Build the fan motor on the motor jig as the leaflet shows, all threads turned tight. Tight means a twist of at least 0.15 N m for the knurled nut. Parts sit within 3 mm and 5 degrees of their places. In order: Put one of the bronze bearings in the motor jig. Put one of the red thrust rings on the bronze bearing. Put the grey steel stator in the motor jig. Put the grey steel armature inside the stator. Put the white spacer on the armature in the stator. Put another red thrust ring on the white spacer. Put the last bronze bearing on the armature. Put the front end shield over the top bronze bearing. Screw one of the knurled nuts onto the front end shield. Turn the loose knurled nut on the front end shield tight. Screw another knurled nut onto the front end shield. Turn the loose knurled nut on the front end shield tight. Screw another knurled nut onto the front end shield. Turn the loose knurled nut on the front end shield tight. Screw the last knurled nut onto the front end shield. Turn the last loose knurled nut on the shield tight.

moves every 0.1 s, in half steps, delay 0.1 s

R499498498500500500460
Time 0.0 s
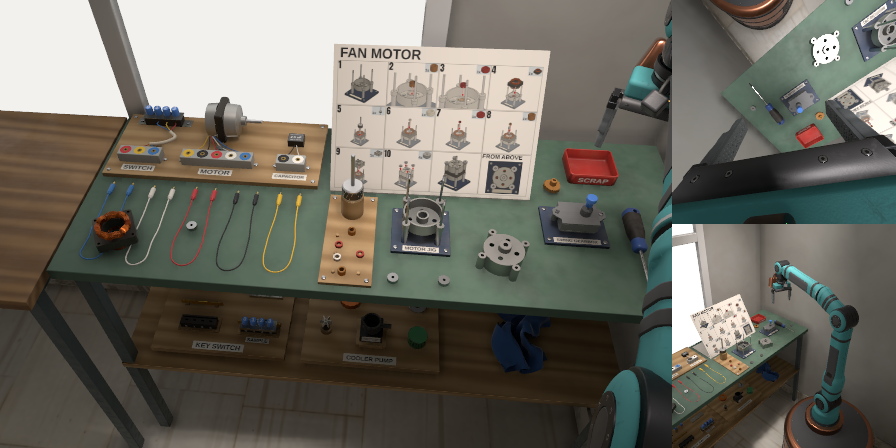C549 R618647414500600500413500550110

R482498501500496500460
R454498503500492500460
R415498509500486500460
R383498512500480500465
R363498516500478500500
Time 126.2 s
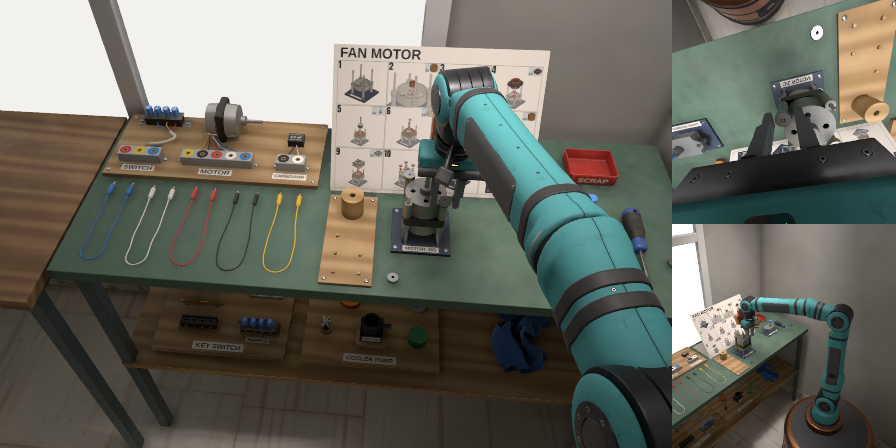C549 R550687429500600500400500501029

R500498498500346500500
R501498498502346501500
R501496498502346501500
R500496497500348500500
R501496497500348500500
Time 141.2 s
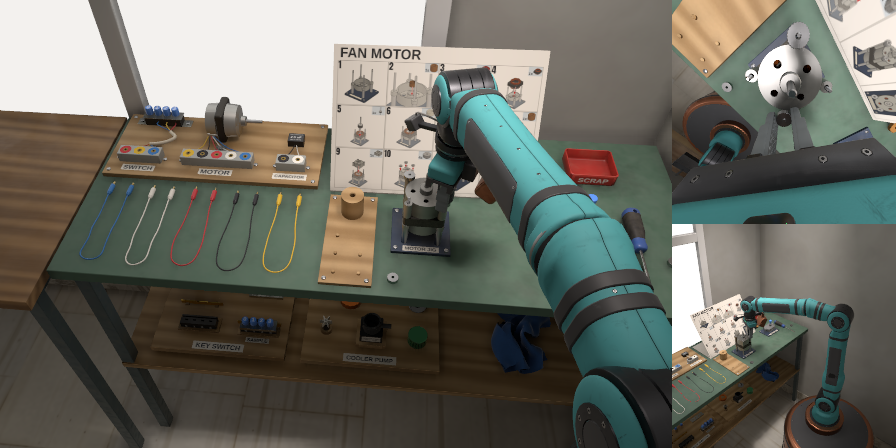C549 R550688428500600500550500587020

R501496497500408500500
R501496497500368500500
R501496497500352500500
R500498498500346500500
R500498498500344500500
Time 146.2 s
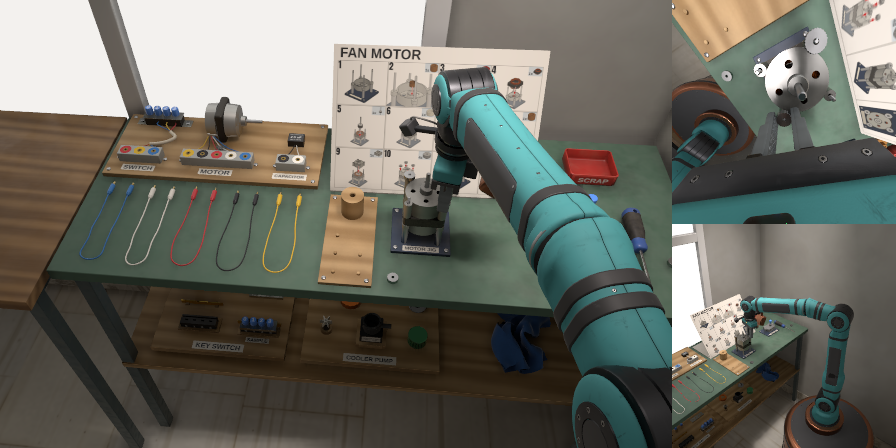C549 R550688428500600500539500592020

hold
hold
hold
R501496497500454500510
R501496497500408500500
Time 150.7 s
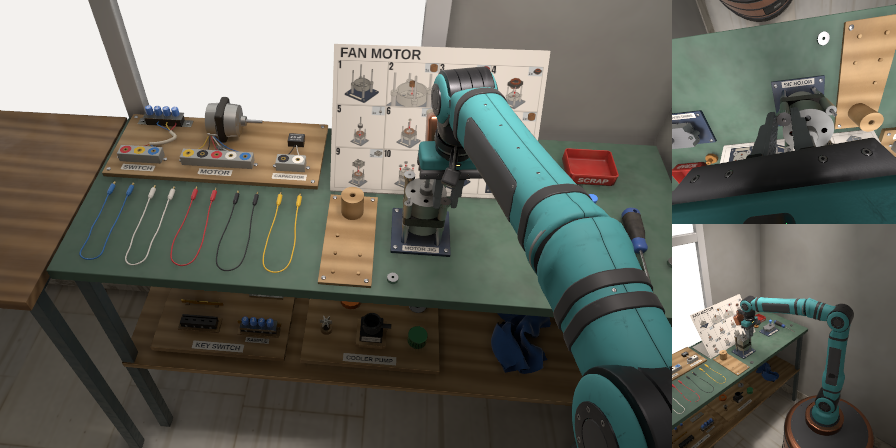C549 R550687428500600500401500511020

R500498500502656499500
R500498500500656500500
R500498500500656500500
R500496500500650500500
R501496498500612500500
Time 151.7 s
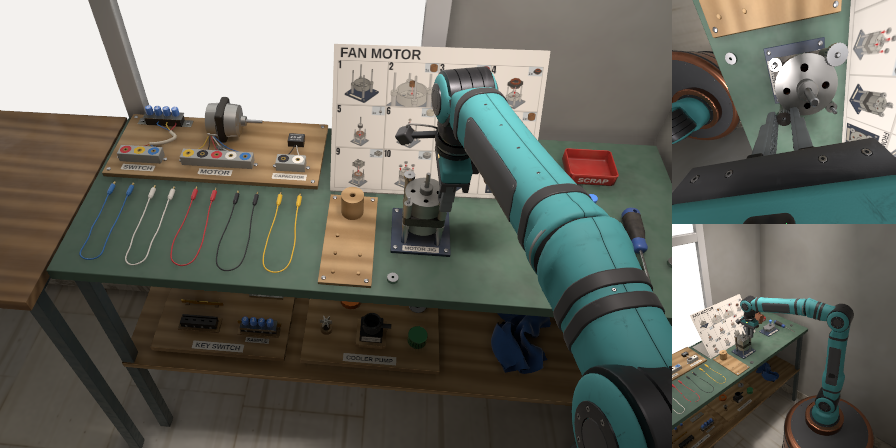C549 R550687428500600500505500600018

R500496498500548500500
R500496498500592500500
R500496498500628500500
R500496498500642500500
R501496497500648500500
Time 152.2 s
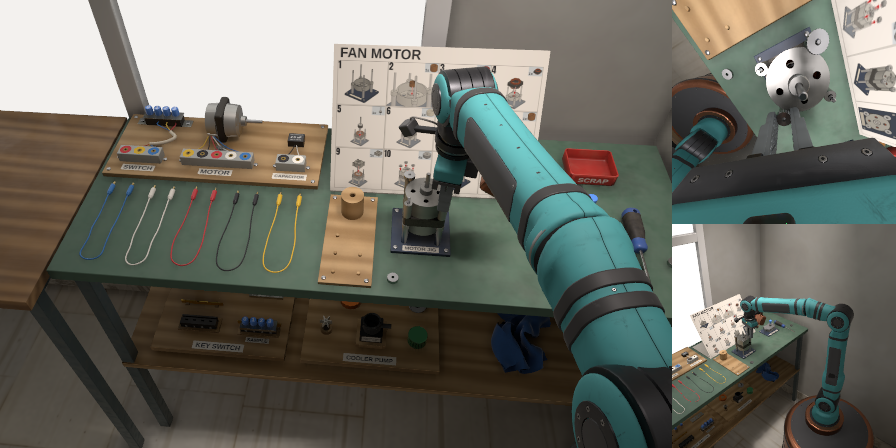C549 R550687428500600500539500592019

R501498497500642500500
R500498497500606500500
R499498497500564500500
hold
hold
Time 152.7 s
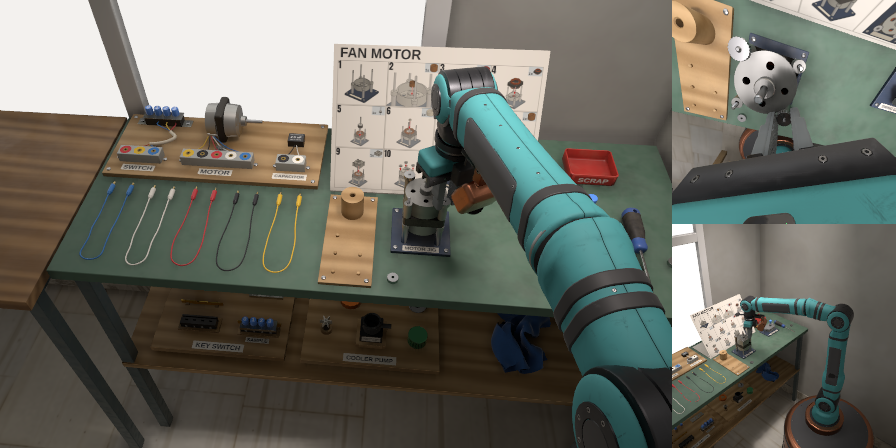C549 R550687429500600500593500536019

hold
hold
R501498496500502500511
hold
hold
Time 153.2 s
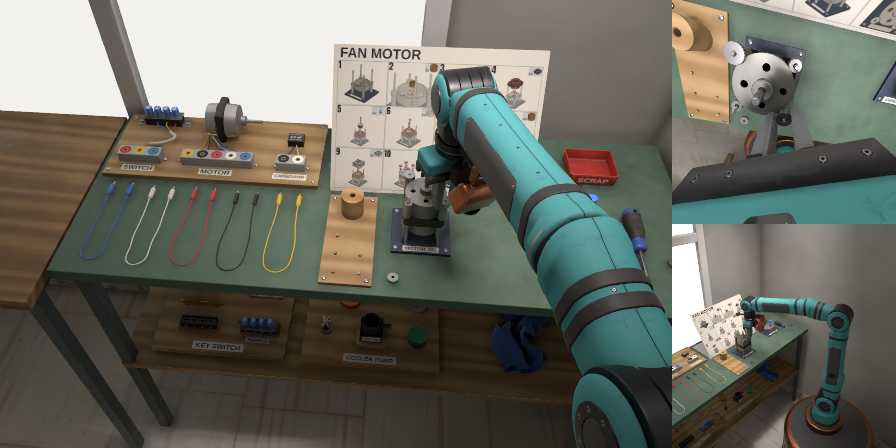C549 R550687429500600500595500532030

R501496498
R501494498
R499474497500496500500
R497456495500490500500
R486446485500480500500
R472454471500472500500
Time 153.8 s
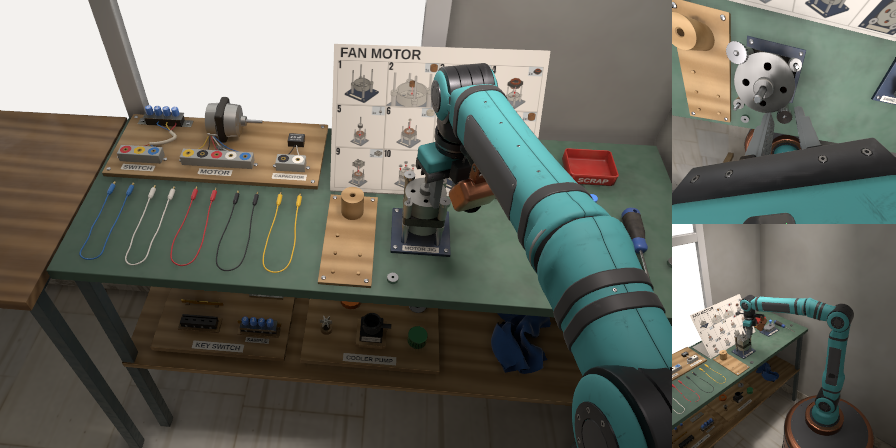C549 R550685429500600500595500533030

R453482455500462500500
R441512445500454500500
R436540440500450500500
R435558441500448500500
R439568443500448500500
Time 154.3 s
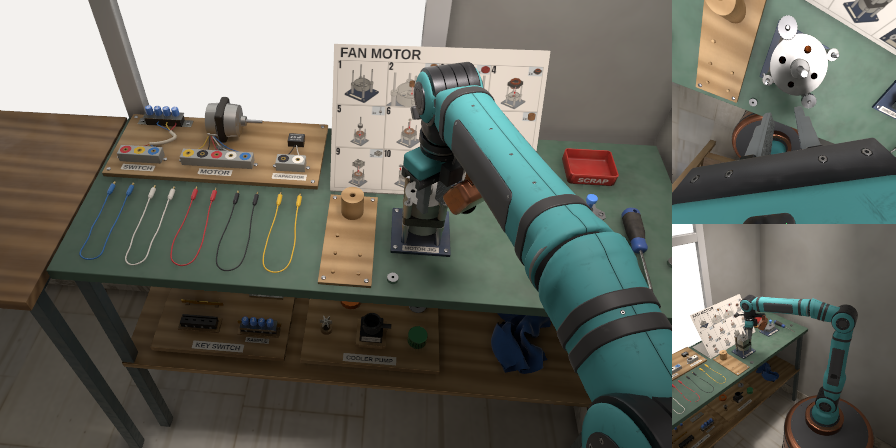C549 R541683421501600500584500555030

R443576446499448502500
R449582449499446502500
R452584454500448503500
R463580463501452502500
R471570471501460502500
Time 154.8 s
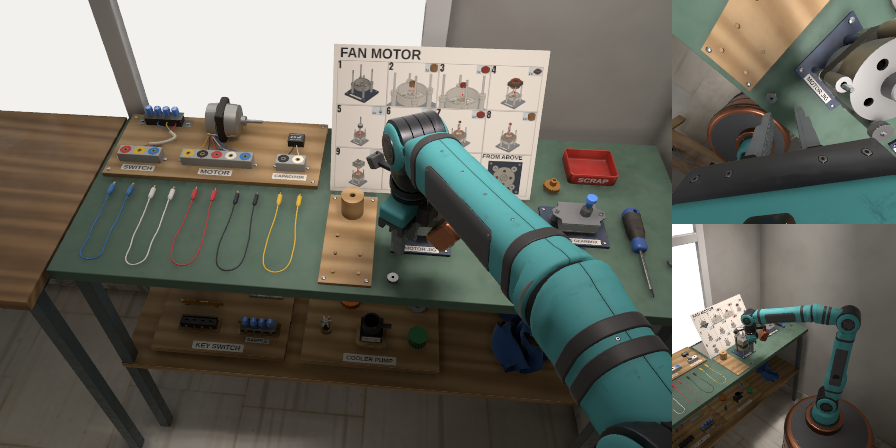C549 R530698411500600500559500581030

R485548484500474500500
R492524491500486500500
hold
hold
R501498497
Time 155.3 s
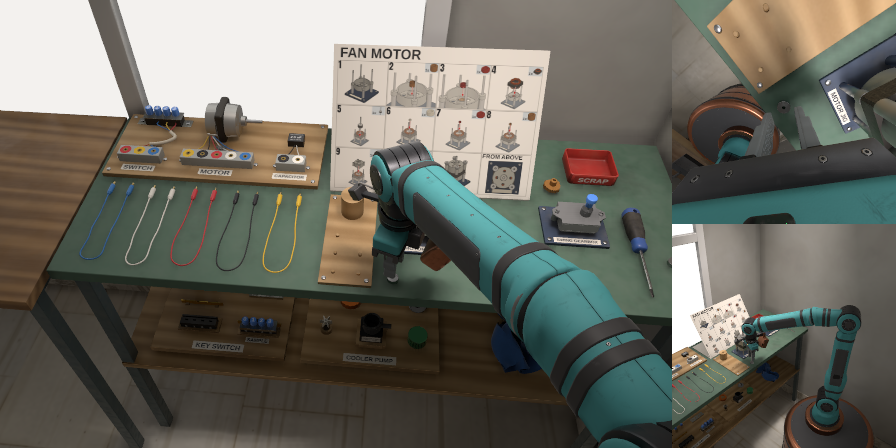C549 R527707408500600500544500590030

hold
R501500497
R501514497
R501530497
R501544497
R501546497
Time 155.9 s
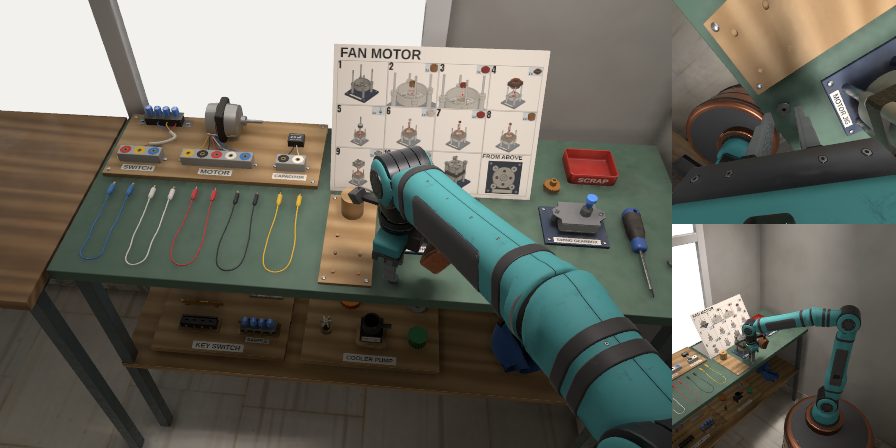C549 R527710408500600500544500590030

R501536497
hold
hold
hold
hold
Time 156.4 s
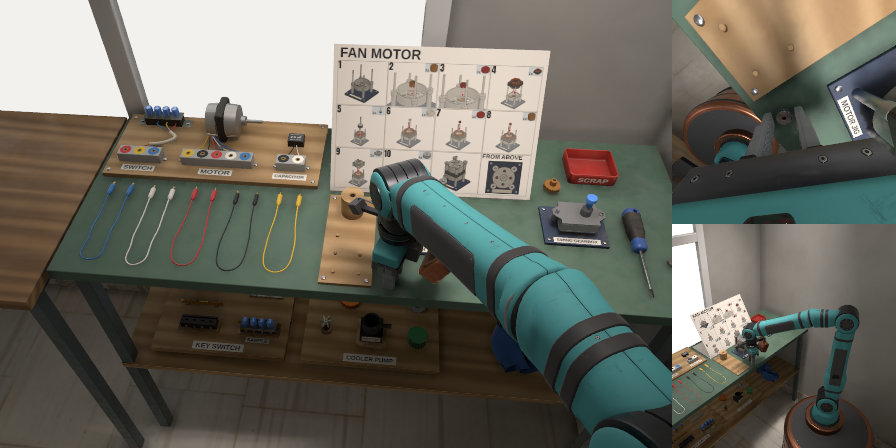C549 R527716408500600500544500590030

R501498497500500500470
hold
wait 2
R500488500
R500468500
R501440502500494500500
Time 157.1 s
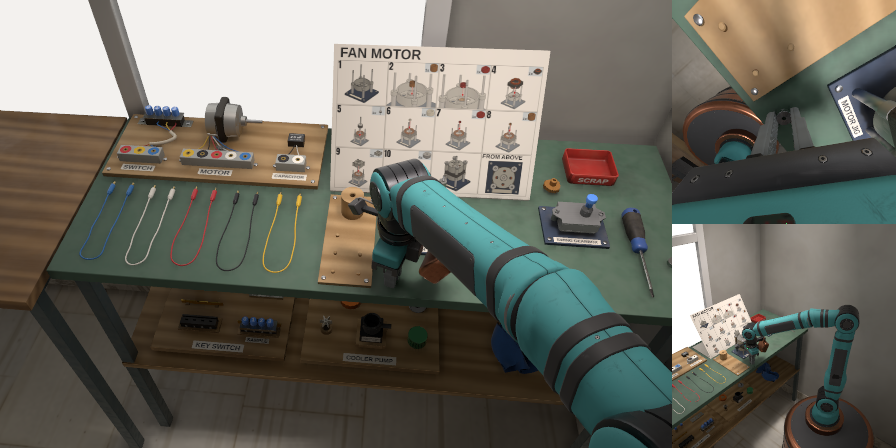C549 R527716408500600500544500590020

R503414507500482500500
R509398518500468500500
R512392532500458500500
R515392543500454500500
R519394551500452500500
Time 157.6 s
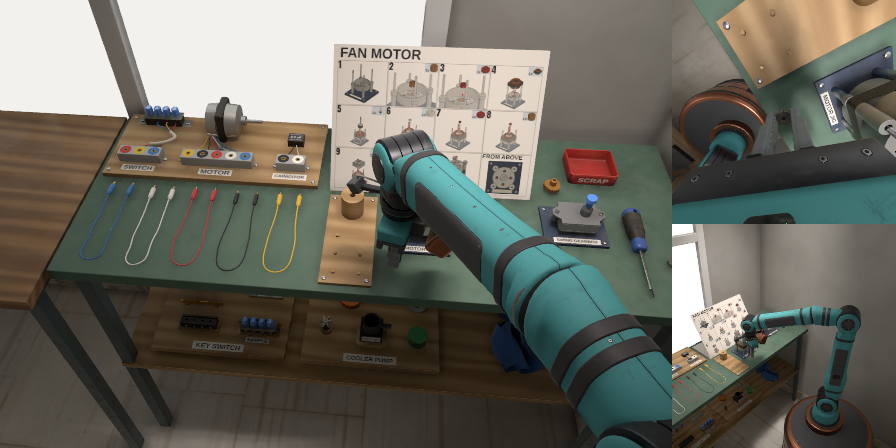C549 R527701411500600500531500595020

R521398558500452500500
R522402563502450500500
R522416566502454500500
R524438565502458500500
R520472556500464500500
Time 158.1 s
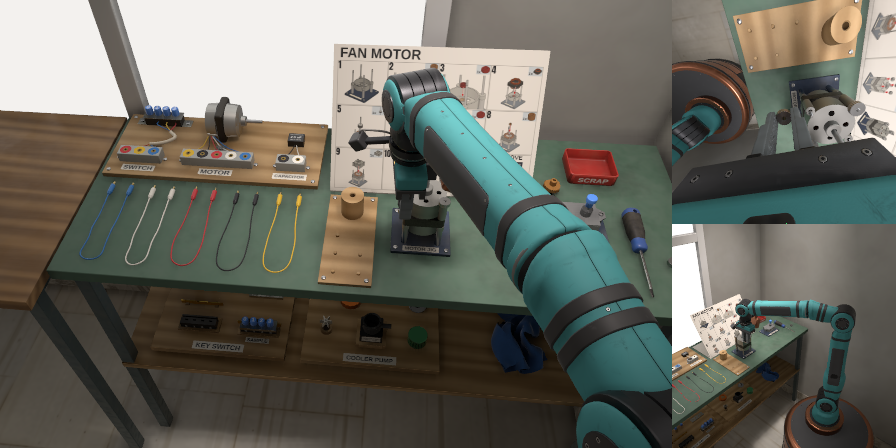C549 R531682422500600500499500600020

R516506539500470500500
R509524523500478500500
R505522509502486500500
hold
hold
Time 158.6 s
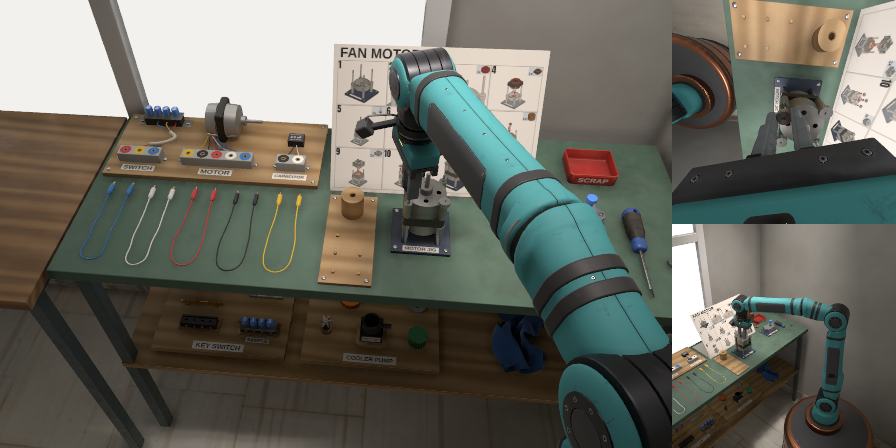C549 R534681430500600500480500598020

hold
hold
R500502498500504500500
R500508498500508500500
R500512498500518500500
R501512496500530500500
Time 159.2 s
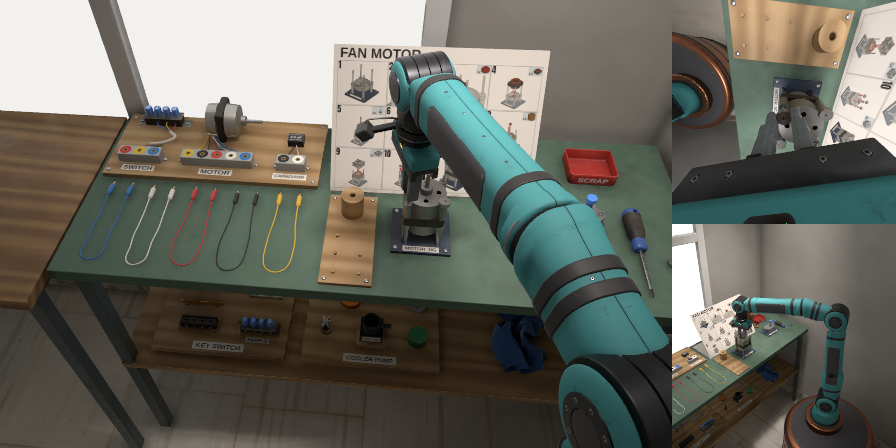C549 R534682430500600500480500598020

R501512496500538500500
R500514498500542500500
R500514498500544500500
R500512498500548500500
R500508498500576500500
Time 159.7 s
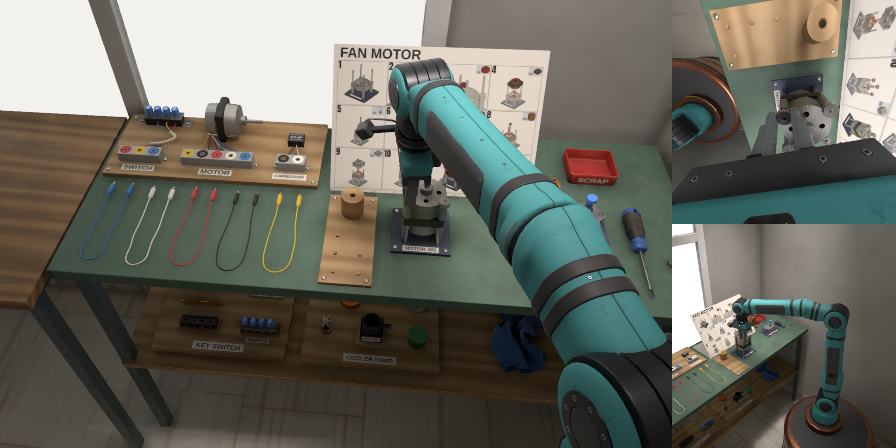C549 R534685430500600500500500600020

R500504498500608500500
R500502498500634500500
R499502498500640500500
R499502498500606500500
R500502497501564502500
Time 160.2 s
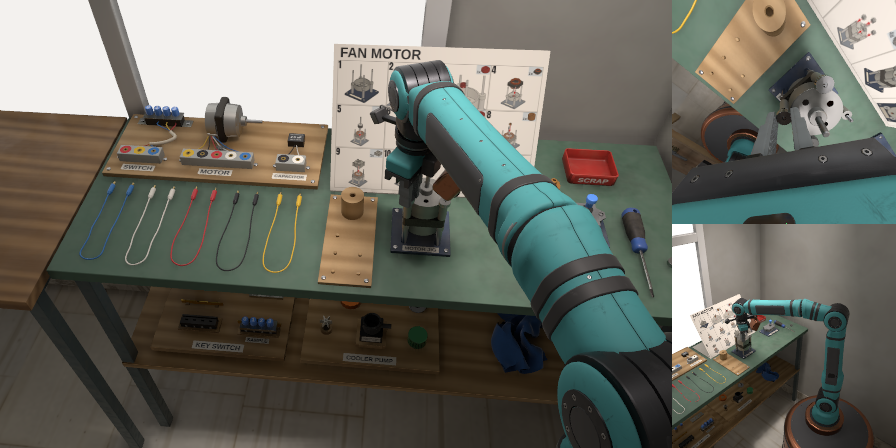C549 R534686430500600500565500576020

hold
hold
R499502497500502500500
hold
hold
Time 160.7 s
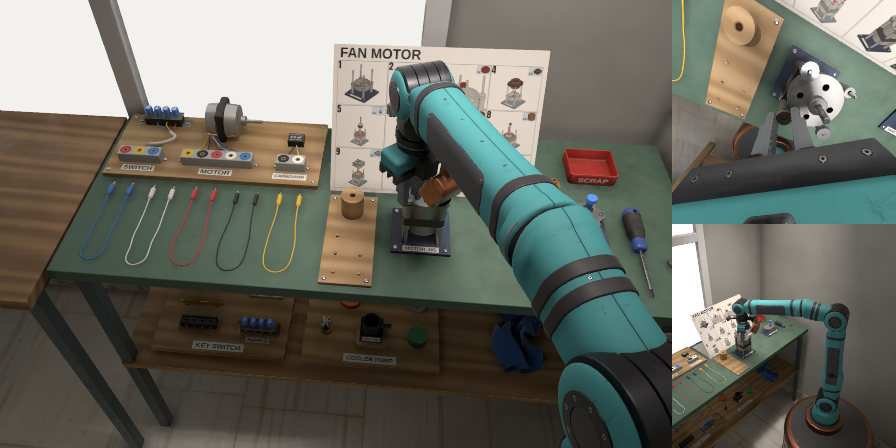C549 R534686430500600500584500555020

R501506498500500500510
R501508498500492500500
R501508498500454500500
R501500498500410500500
R500496497500376500500
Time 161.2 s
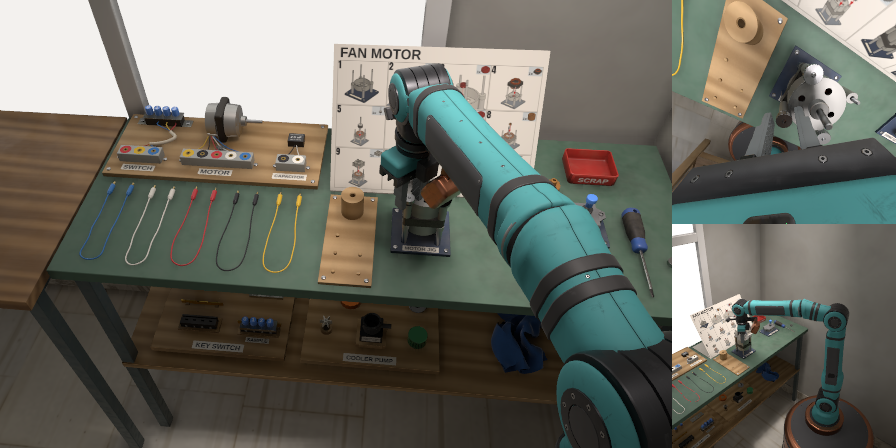C549 R534688430500600500578500563030

R500496497500358500500
R500498497501352502500
R501498497501350502500
R501498498502350500500
R500496498502350500500
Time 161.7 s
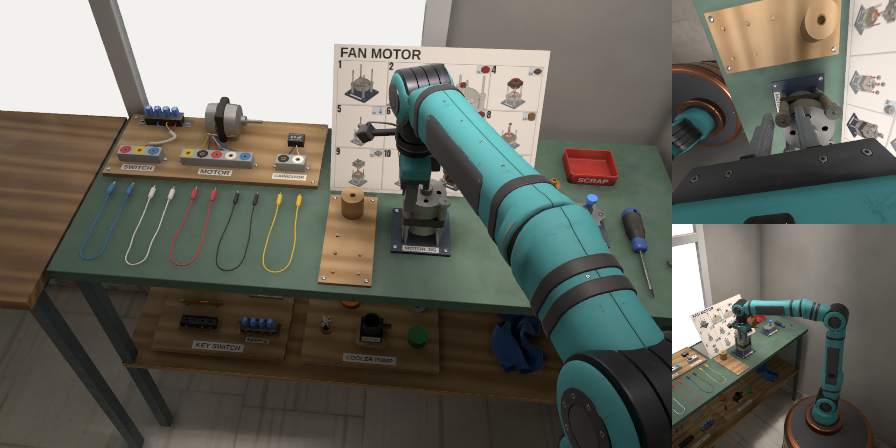C549 R534688430500600499504501600030

R500496498502348500500
R501496496500348500500
R502498497500348500500
R500498497500350500500
R501498497501350502500
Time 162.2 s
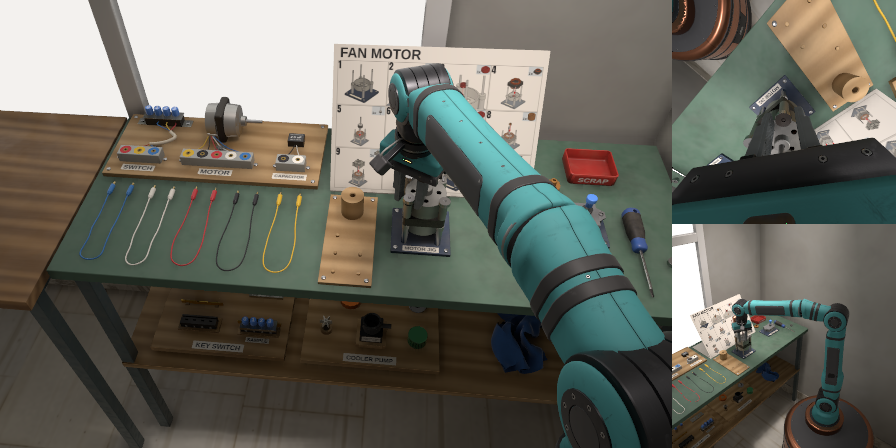C549 R534687430500600500412500548030

R501496497501350502500
R502496498500350502500
R500496498500350500500
R500498498502348500500
R501498498502348501500
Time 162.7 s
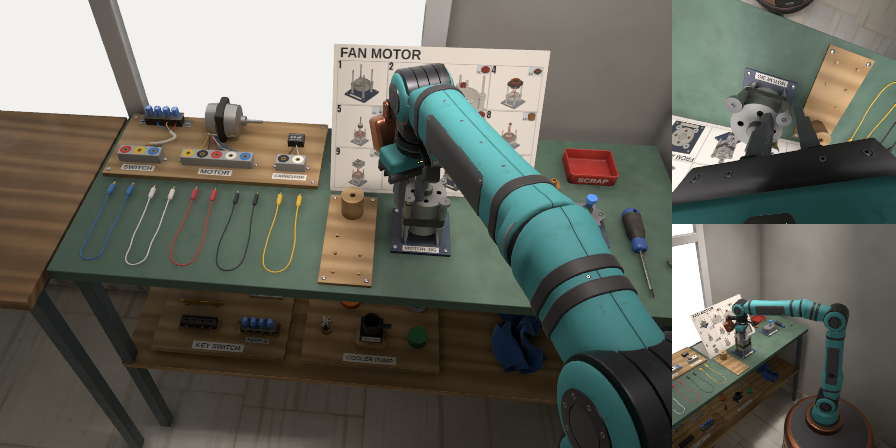C549 R534687430500600500408500460030

R501498496502348501500
R500496497500350500500
R501496497500350500500
R501496497500350500500
R502498498500350500500
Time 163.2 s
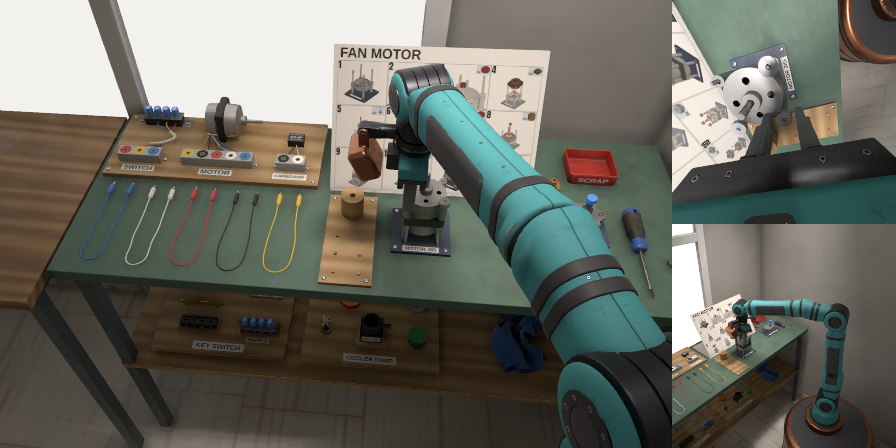C549 R534687430500600500495500400030

R500498498500350500500
R501498498500350500500
R501498498500348500500
R500498497500348500500
R500498497500364500470
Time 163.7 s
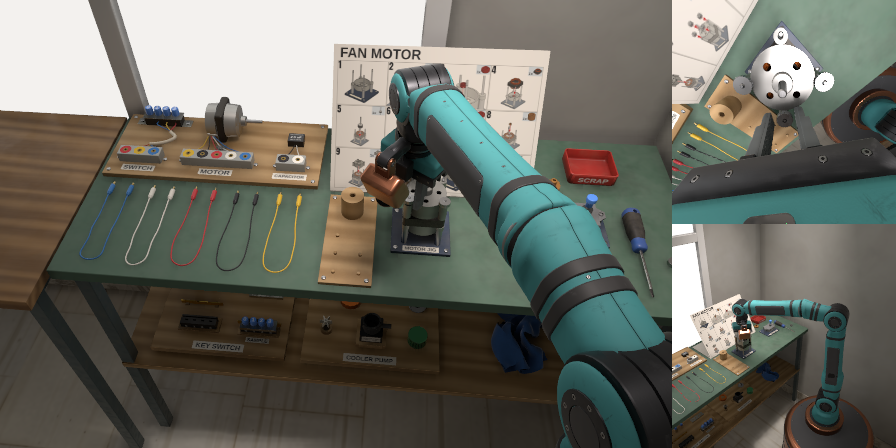C549 R534687430500600500582500443030

R501496497500440500500
R501496497500530500500
R500496498500602500500
R500496498500638500500
R499496498500652500500
